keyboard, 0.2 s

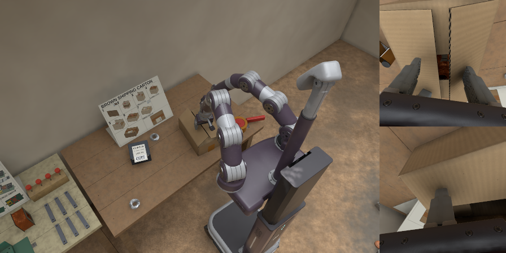R 60 1368 1190, -40 92 3, 27 14 -95, 0. L 66 1340 1064, -7 97 21, -97 -1 -26, 75. Base. Camera 1494, -1 78 62, 100 1 0

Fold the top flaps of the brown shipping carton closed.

L> d8 f25 w4 x1
